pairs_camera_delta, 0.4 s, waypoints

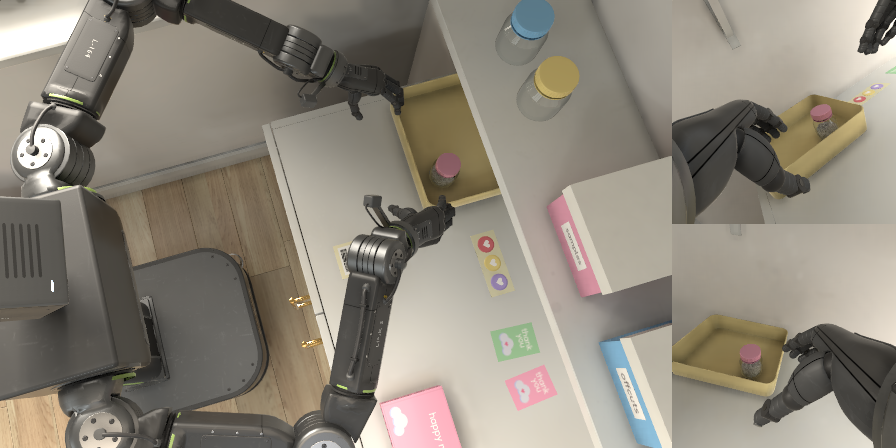R 145 -33 1063, -6 -34 94, 99 -14 1, 77, tips 12 -6 105, 18 84 106, 3 84 106, -11 85 103, -23 83 89. L 80 -213 1145, 31 50 81, -95 13 28, 62, tips 12 -2 104, 18 -76 105, 3 -76 105, -11 -76 102, -23 -77 91. Camera 1203, 0 -22 -97

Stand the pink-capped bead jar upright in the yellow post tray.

R: position x=+0 y=+0 z=+0 grip=-1 thumb thumb_x=+0 thumb_y=+1 thumb_z=+0 index index_x=+0 index_y=+0 index_z=+0 middle middle_x=+0 middle_y=+0 middle_z=+0 ring ring_x=+0 ring_y=+0 ring_z=+0 little little_x=-1 little_y=+1 little_z=-1 | L: position x=-20 y=+5 z=-9 rotation rx=-0.2 ry=-0.2 rz=+0.3 grip=+1 thumb thumb_x=+0 thumb_y=+0 thumb_z=+0 index index_x=+0 index_y=+0 index_z=+0 middle middle_x=+0 middle_y=+0 middle_z=+0 ring ring_x=+0 ring_y=+0 ring_z=+0 little little_x=+0 little_y=-1 little_z=+0
